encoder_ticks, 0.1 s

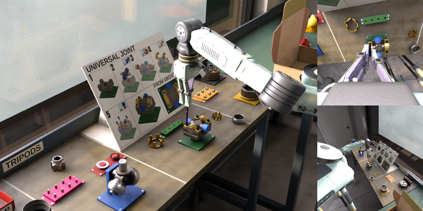R joints -68 115 72 103 -118 -100 -8, 662 76 172, 0 0 -100, -56 -83 0, 4. Torso joints 619. Base. Camera 497 1368 876, 17 -86 -49, -98 -20 0
1277,3352,2869,3220,703,907,1959,4,619,0,0,2048

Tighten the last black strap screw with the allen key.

1275,3354,2872,3217,701,909,1646,0,619,0,0,2048
